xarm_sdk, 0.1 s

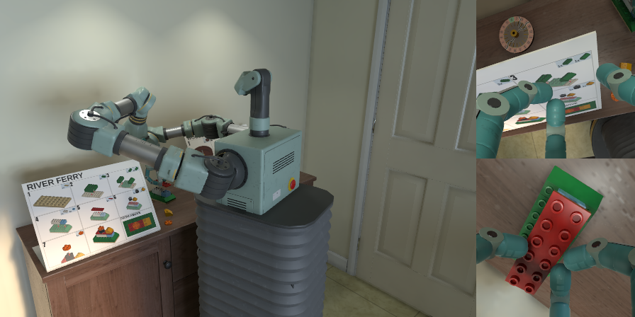R 637 -130 78, 0 -11 -99, 3 99 -11, 23, tips 0 -34 135, 14 8 130, -4 7 132. L 525 109 326, 49 -11 -87, -8 -99 8, 31, tips 0 48 147, 10 -6 146, -9 -5 147. Base. Camera -529 969 728, 52 -79 -32, -83 -55 1
right.set_servo_cartesian([637.3, -130.2, 78.2, -173.9, -0.1, 178.2])
right.set_gripper_position(139)
right.move_thumb(0.0, -34.2, 134.8)
right.move_index(13.9, 8.2, 130.4)
right.move_middle(-4.2, 7.3, 131.7)
left.set_servo_cartesian([524.8, 109.4, 325.5, 174.8, -29.6, -1.7])
left.set_gripper_position(184)
left.move_thumb(0.0, 48.4, 146.7)
left.move_index(9.9, -6.2, 146.3)
left.move_middle(-8.7, -4.9, 146.7)
base.move(0.0, 0.0, 0.0)

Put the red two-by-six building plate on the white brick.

right.set_servo_cartesian([638.0, -129.4, 76.2, -173.6, -0.1, 178.2])
right.set_gripper_position(52)
right.move_thumb(0.0, -28.6, 132.6)
right.move_index(13.7, 8.0, 130.2)
right.move_middle(-2.5, 1.4, 129.0)
left.set_servo_cartesian([524.7, 109.6, 325.6, 174.8, -29.6, -1.7])
left.set_gripper_position(183)
left.move_thumb(0.0, 48.1, 146.7)
left.move_index(9.7, -6.2, 146.2)
left.move_middle(-8.3, -4.7, 146.6)
